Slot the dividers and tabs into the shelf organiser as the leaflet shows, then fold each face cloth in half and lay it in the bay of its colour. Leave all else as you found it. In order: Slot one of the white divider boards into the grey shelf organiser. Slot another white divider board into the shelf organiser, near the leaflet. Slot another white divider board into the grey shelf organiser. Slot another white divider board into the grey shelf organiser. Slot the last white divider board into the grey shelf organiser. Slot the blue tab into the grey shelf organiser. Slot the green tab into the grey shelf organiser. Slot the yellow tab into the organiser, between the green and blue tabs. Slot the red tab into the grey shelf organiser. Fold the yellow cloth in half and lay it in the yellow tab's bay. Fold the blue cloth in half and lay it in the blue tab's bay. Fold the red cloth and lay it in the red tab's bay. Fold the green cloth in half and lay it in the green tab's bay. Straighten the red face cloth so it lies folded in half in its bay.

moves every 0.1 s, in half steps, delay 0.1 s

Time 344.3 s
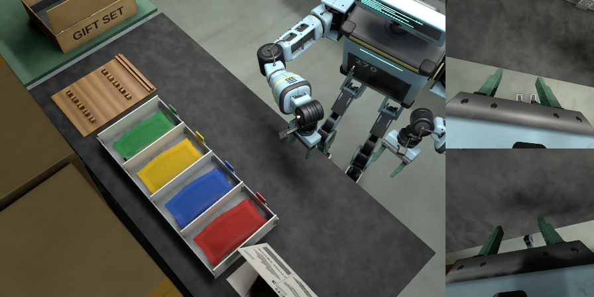C561 R569834437501600496441504581072e547798510 L639829413469591474435500576070e728792403

done
